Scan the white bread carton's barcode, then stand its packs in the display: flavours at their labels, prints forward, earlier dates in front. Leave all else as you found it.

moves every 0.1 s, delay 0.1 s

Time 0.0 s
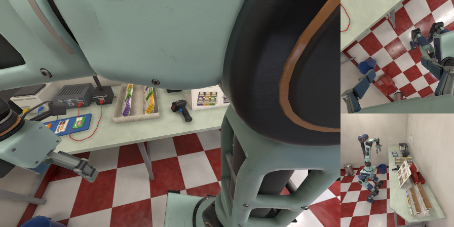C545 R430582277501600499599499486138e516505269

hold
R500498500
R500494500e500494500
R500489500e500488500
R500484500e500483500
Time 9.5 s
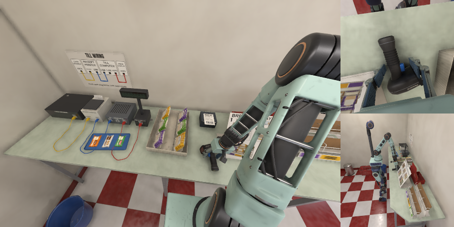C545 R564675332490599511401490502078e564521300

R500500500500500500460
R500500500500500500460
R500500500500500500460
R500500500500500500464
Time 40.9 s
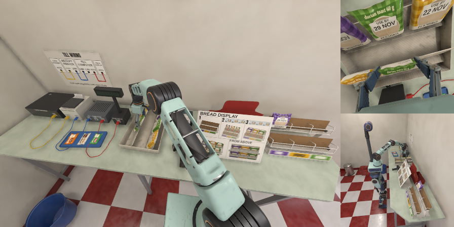C545 R444659393493600501482500402104e492556324

hold
R500501500500499500497
hold
hold
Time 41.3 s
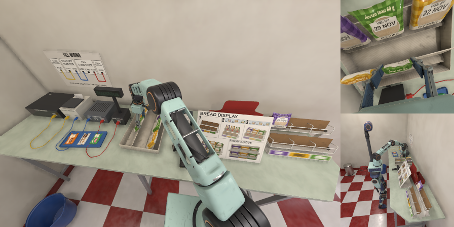C545 R444659393493600501483500401088e492556324

hold
R501493499
R503484499
R505471500
R506461500
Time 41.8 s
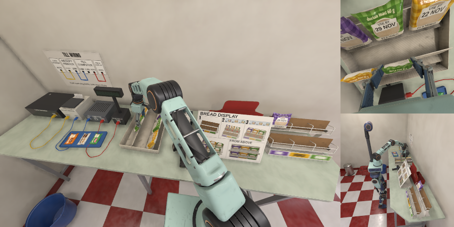C545 R445656393493600501483500401088e493554323

R508450500
R512446499e515475491
R527449499
R542456498499499500500
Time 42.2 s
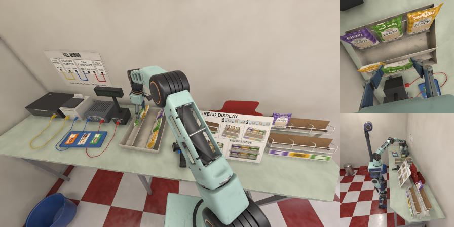C545 R449636392493600502483500401088e498543319

R551459497
R552462497500499500500
R554464496500499500500
R555466495499498499500
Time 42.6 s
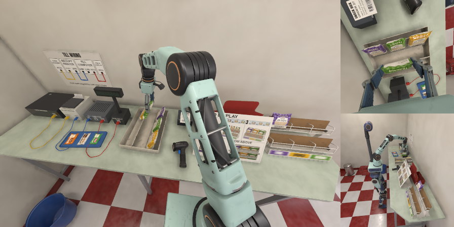C545 R469617391493600502484501401088e510529312

R557469495499494499500
R557472495499489499500
R559475493499484498500
R561477492499482498500
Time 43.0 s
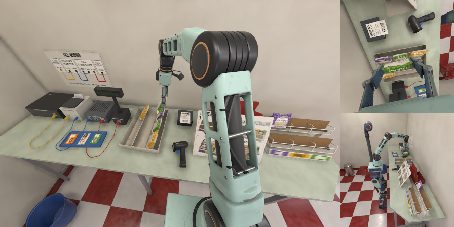C545 R493604389493600501493501400088e522520305

R561479492500482498500
R561480492500482498500
R561480491499482498500
R561480491499482499500
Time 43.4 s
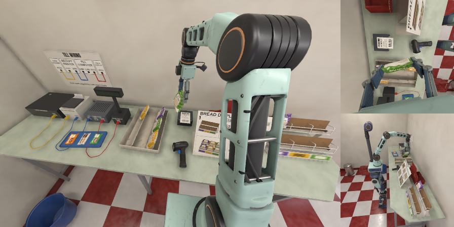C545 R520594385495600500520501402088e532515298

R561480492499482499500
R559481492500483498500
R553483493500485498500
R546485493500487499500
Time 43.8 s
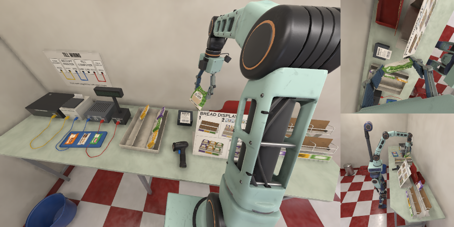C545 R546586381497600498546500411088e540513295

R532489495499491499500
R521493497499494499500
R510497499
R504499500500499499500
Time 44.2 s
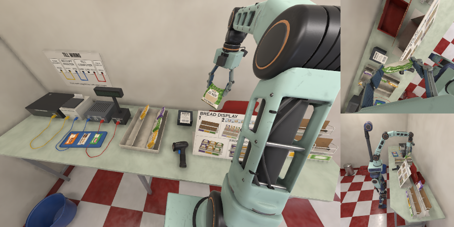C545 R561581378498600498559499419088e545513294

hold
hold
hold
hold
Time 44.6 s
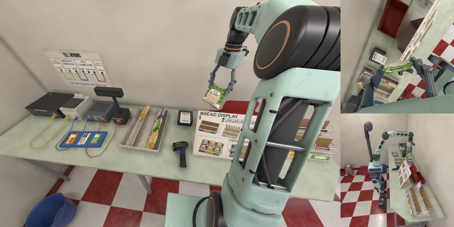C545 R562580378499600498559499420088e545513294

hold
hold
hold
hold
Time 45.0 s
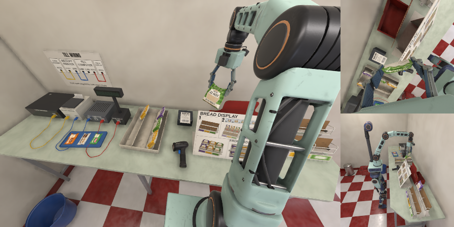C545 R562581378499600498559499419088e545513294

hold
hold
hold
hold
B500498500
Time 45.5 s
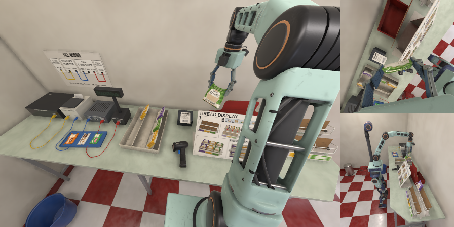C545 R562581378499600498559499419088e545513294

B500494500
B500489500
B500485500
B500482500
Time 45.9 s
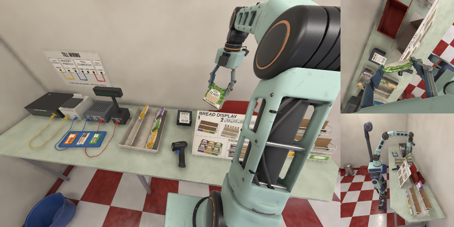C545 R562580378499600498559499419088e545513294

B500479500
B500475499
B500472499
B500470500
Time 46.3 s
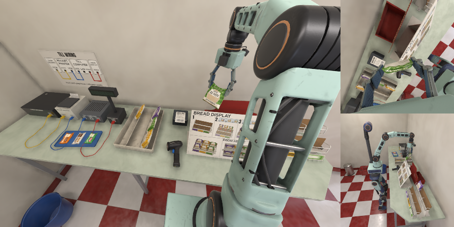C545 R562580378499600498559498419088e545513294

B501468500
B501466500
B500464499
B500462499
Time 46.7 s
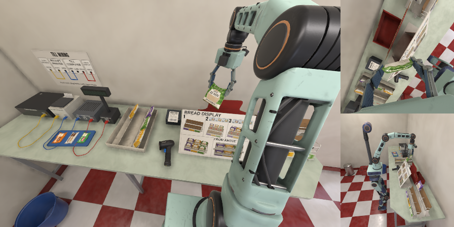C545 R562581378499600498559499419088e545513294

B500462500
B500462500
B500463499
B500462499
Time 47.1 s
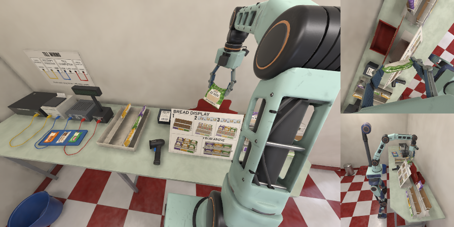C545 R562581378499600498559499419088e545513294

B500463500
B500464500
B501466500
B501468499
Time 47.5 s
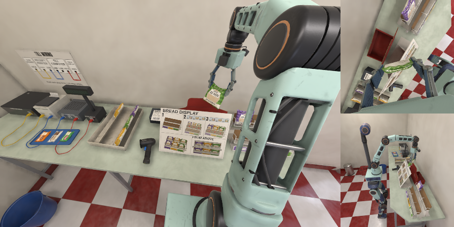C545 R562581378499600498559499419088e545513294

B500471499
B500474500
B500477500
B500479500
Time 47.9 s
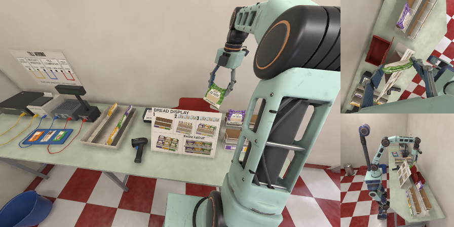C545 R562581378499600498559499419088e545513294

B500483500
B500487500
B500491500
R499500500 B500495500
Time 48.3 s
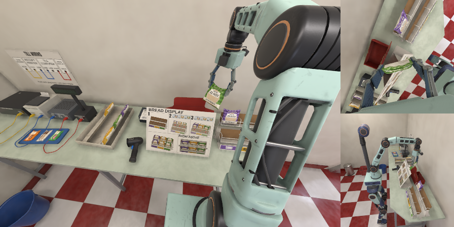C545 R562581378499600498559499419088e545513294

hold
hold
hold
hold
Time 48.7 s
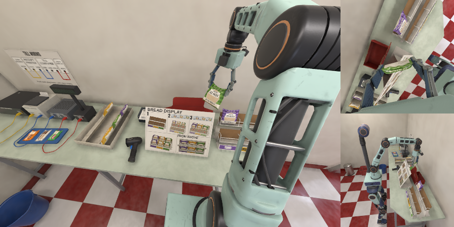C545 R562581378499600498559499419088e545513294

hold
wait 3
R501500500
R508502499500497500500
R518504498501494500500
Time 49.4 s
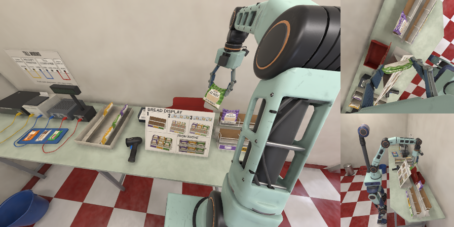C545 R562581378499600498560499420088e545513294

R531507496501489500500
R543510495501484499500
R555514494502480499500
R562516493502478499500
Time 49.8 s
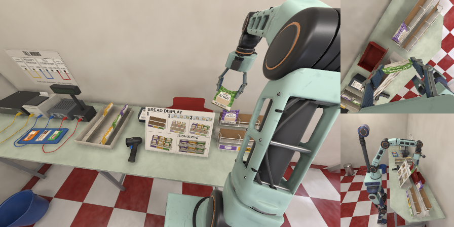C545 R578584377500600499574499433088e549513294

R563517492502478499500
R562519491502479499500
R561522491502481499500
R562525490502484499500
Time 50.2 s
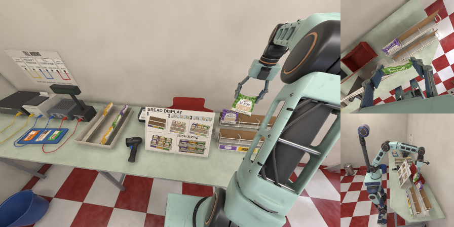C545 R605592373501600502592500460088e560517295

R560527490501489499500
R559529490501492499500
R557531490501494499500
R556533489501494499500
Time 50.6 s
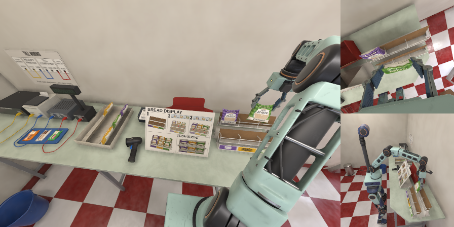C545 R631605368500600504597501476088e574525298

R556534488501494499500
R554534489501494499500
R543535493501495499500
R531537498501497499500
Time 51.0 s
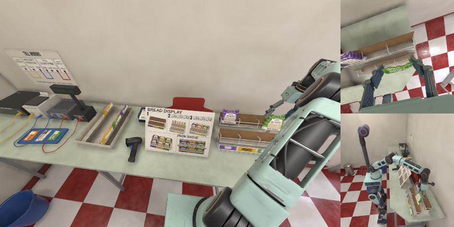C545 R655619363500600505599501485088e589539300

R516531502
R505521503
R500509503
hold
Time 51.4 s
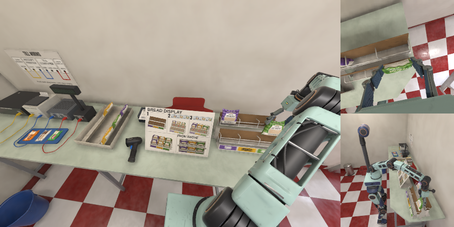C545 R661631363500600505599501487088e596549302

R500500500
hold
hold
hold
hold
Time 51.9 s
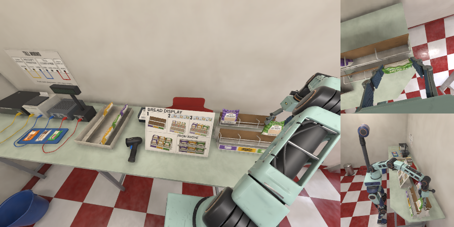C545 R661632364501600505599500487088e596549302

hold
hold
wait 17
R500507499500499500500
R499515497
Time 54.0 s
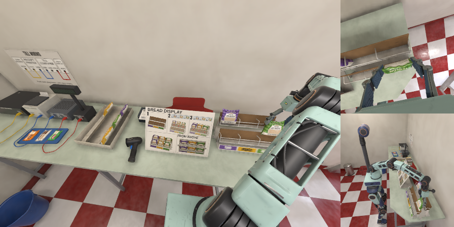C545 R661632364501600505599500487088e596549302

R499522495
R499523493
R499523492
R498523492
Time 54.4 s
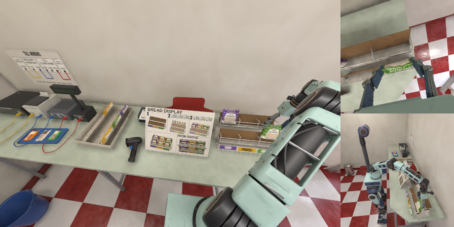C545 R661640362501600505599500488088e596549302

R499521492
R499517493500500500521
R500509496
R500503499
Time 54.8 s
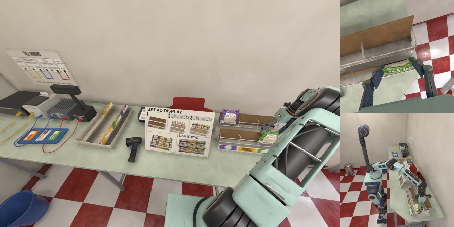C545 R660649358501600505599500488088e597549301

R500501500
hold
hold
hold
hold
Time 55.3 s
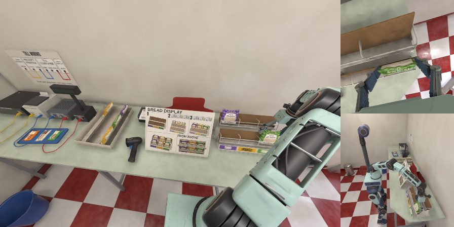C545 R660650358501600505599500488109e597550301

R500493496
R499485492
R497472488
R492464487
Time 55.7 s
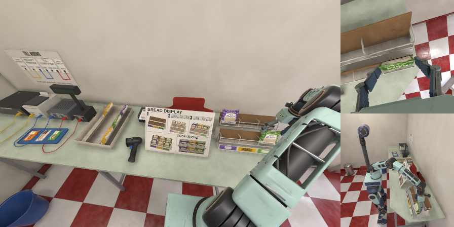C545 R660645356501600505599500487109e597547299

R479461495499502500500
R466462506499504500500
R455466518499505500500
R450470523499506501500
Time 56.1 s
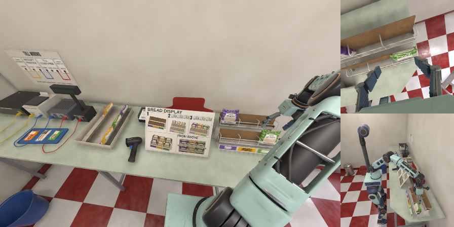C545 R649629355502600505599499483109e588534295

R448474524499509501500
R446474525499513501500e472483502
R446475523500517501500e473485502
R446476523500520502500
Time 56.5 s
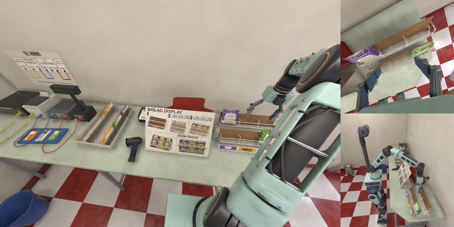C545 R626617366502600504595500468109e575524296

R446477523500521502500
R446478523500520502500
R446478522500520502500
R446477522500520502500
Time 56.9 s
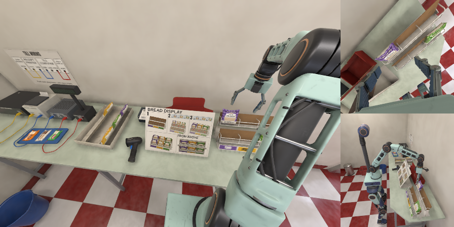C545 R602607376501600504580502440109e562519298

R452480520500518501500
R459483517500516501500
R471488512500511501500
R482492508501507501500
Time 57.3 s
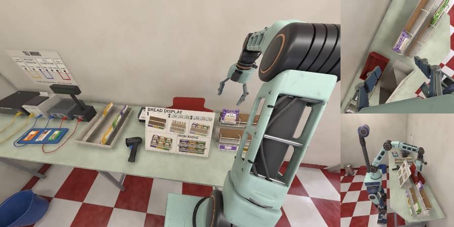C545 R583598384501600504562502421109e553517300

R492496504
R497499501500501501500
R500500500
hold
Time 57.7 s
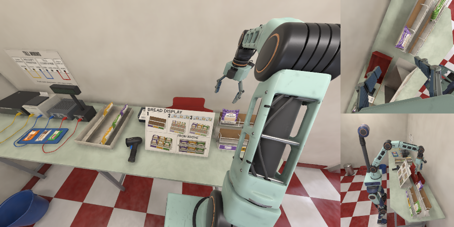C545 R579597386501600505558503419109e551517300

hold
hold
B500501500
B500503500
B500505500
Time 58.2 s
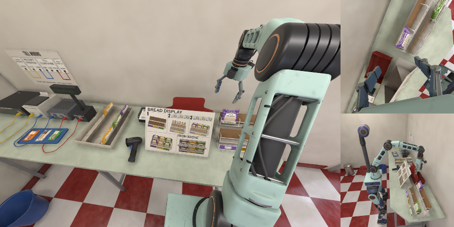C545 R579597386500600505558504419109e551517300

B500508500
B500510500
B500513500
B500516500
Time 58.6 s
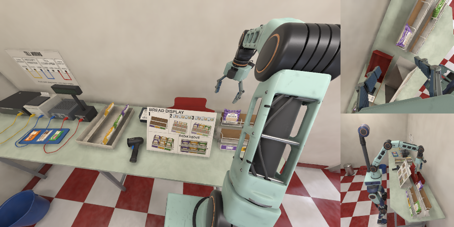C545 R580597386500600505558504419109e551517300

B500518500
B500520500
B501523501
B501525501
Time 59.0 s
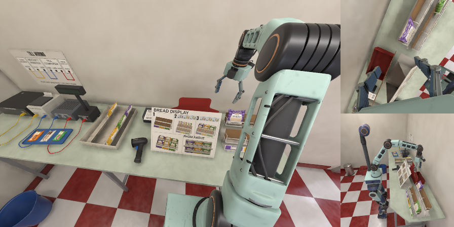C545 R579597386500600505558504419109e551517300

B500526500
B500528500
B500531500
B500533500
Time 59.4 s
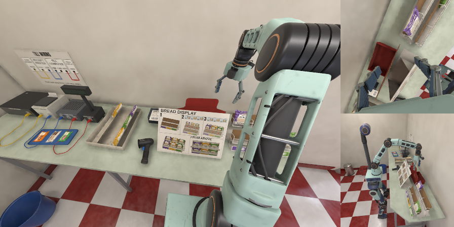C545 R579597386500600505558504419109e551517301

B500534500
B501535501
B501536501
B500537500
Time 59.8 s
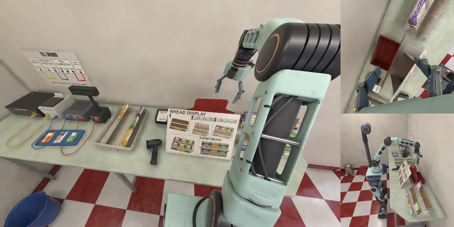C545 R579597386500600505558504419109e551517301

B500539500
B500539500
B500539501
B500540501
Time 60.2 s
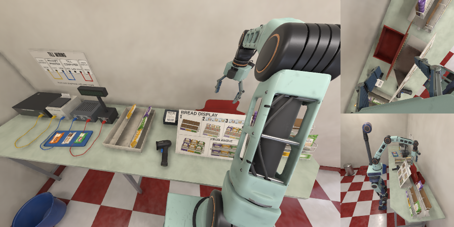C545 R580597386500600505558503419109e551517300

B501540500
B501540500
B500540500
B500539501
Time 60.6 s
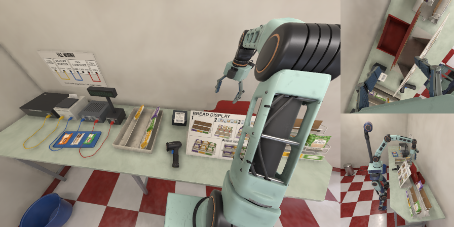C545 R580597386500600505558503419109e551517300

B500539501
B501538500
B501537500
B500537500
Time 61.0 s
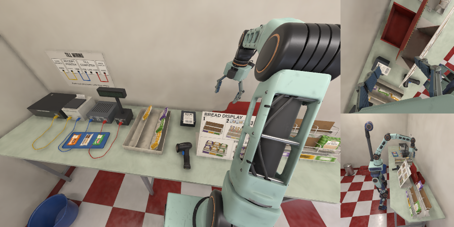C545 R580597386501600505558503419109e551517300

B500535500
B500534500
B500531501
B500529501
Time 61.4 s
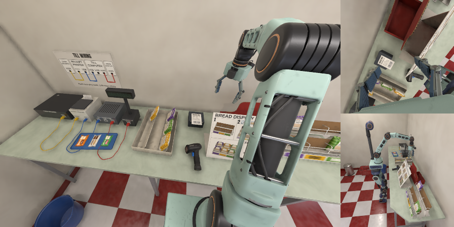C545 R580597386501600505558503419109e551517300

B501528500
B501527500
B500524500
B500522500
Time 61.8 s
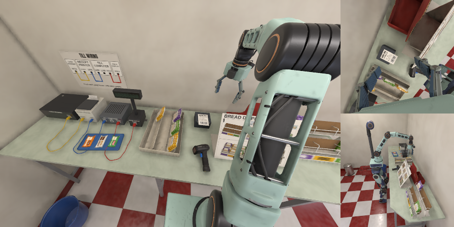C545 R580597386501600505558503419109e551517300

B500519500
B500517501
B500515501
B500513500
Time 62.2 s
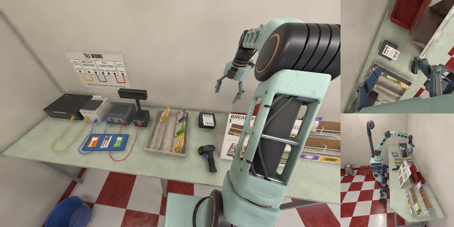C545 R580597386501600505558503419109e551517300

B500510500
B500507500
B500504500
hold
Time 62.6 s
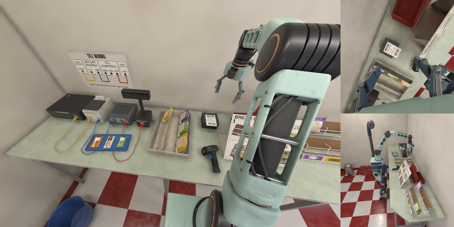C545 R580597386501600505558503419109e551517300

hold
hold
hold
hold
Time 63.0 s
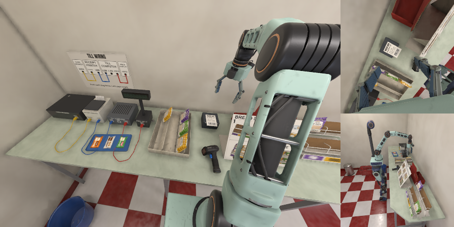C545 R580597386500600505558503419109e551517300

R494503502500503500500
R485506505500506500500
R473510510499510501500
R464513514498514501500
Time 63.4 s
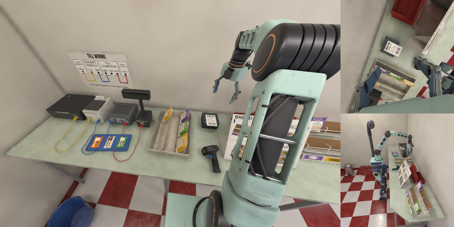C545 R575599387500600504553504415109e549518301

R455518517498519501500
R448520519499521502500
R445522520499522502500
R446522520499522502500
